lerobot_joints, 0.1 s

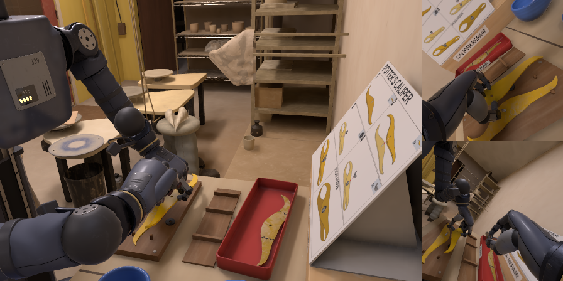R joints 42 44 -40 86 134 -69 -78, 515 -123 991, -2 70 -72, -2 72 70, 2, tips 16 35 124, 16 59 125, 7 45 62, -10 43 56, -22 42 50. L joints 20 15 -48 122 -3 -99 49, 441 48 850, 1 -1 -100, -100 0 -1, 18, tips 17 -24 107, 17 -68 107, 6 -45 63, -10 -42 56, -22 -41 51. Torso joints 697. Camera 811 -613 1340, -33 85 -40, 94 35 -4
{"right_j1.pos": 42.5, "right_j2.pos": 44.1, "right_j3.pos": -40.3, "right_j4.pos": 85.5, "right_j5.pos": 133.9, "right_j6.pos": -68.9, "right_j7.pos": -77.6, "right_grip.pos": 2, "right_thumb_x.pos": 16.1, "right_thumb_y.pos": 34.7, "right_thumb_z.pos": 123.7, "right_index_x.pos": 15.8, "right_index_y.pos": 58.7, "right_index_z.pos": 124.8, "right_middle_x.pos": 6.9, "right_middle_y.pos": 44.9, "right_middle_z.pos": 62.3, "right_ring_x.pos": -9.9, "right_ring_y.pos": 43.4, "right_ring_z.pos": 55.5, "right_little_x.pos": -21.8, "right_little_y.pos": 41.6, "right_little_z.pos": 50.5, "left_j1.pos": 19.7, "left_j2.pos": 15.4, "left_j3.pos": -47.6, "left_j4.pos": 122.1, "left_j5.pos": -2.9, "left_j6.pos": -98.6, "left_j7.pos": 49.0, "left_grip.pos": 18, "left_thumb_x.pos": 16.7, "left_thumb_y.pos": -23.9, "left_thumb_z.pos": 106.9, "left_index_x.pos": 17.1, "left_index_y.pos": -68.1, "left_index_z.pos": 107.2, "left_middle_x.pos": 6.4, "left_middle_y.pos": -44.8, "left_middle_z.pos": 62.7, "left_ring_x.pos": -9.7, "left_ring_y.pos": -42.2, "left_ring_z.pos": 56.2, "left_little_x.pos": -21.6, "left_little_y.pos": -41.5, "left_little_z.pos": 51.3, "t1.pos": 697.0}

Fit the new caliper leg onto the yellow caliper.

{"right_j1.pos": 42.5, "right_j2.pos": 44.1, "right_j3.pos": -40.3, "right_j4.pos": 85.5, "right_j5.pos": 133.8, "right_j6.pos": -68.9, "right_j7.pos": -77.6, "right_grip.pos": 0, "right_thumb_x.pos": 16.5, "right_thumb_y.pos": 44.2, "right_thumb_z.pos": 120.6, "right_index_x.pos": 17.1, "right_index_y.pos": 49.1, "right_index_z.pos": 121.4, "right_middle_x.pos": 6.9, "right_middle_y.pos": 45.0, "right_middle_z.pos": 62.2, "right_ring_x.pos": -10.2, "right_ring_y.pos": 42.8, "right_ring_z.pos": 55.6, "right_little_x.pos": -21.2, "right_little_y.pos": 41.1, "right_little_z.pos": 50.9, "left_j1.pos": 16.8, "left_j2.pos": 16.0, "left_j3.pos": -49.5, "left_j4.pos": 125.1, "left_j5.pos": -5.4, "left_j6.pos": -99.7, "left_j7.pos": 50.2, "left_grip.pos": 3, "left_thumb_x.pos": 17.2, "left_thumb_y.pos": -31.7, "left_thumb_z.pos": 104.0, "left_index_x.pos": 18.1, "left_index_y.pos": -59.6, "left_index_z.pos": 104.1, "left_middle_x.pos": 6.4, "left_middle_y.pos": -44.9, "left_middle_z.pos": 62.7, "left_ring_x.pos": -9.8, "left_ring_y.pos": -42.0, "left_ring_z.pos": 56.5, "left_little_x.pos": -21.3, "left_little_y.pos": -41.5, "left_little_z.pos": 51.4, "t1.pos": 697.0}
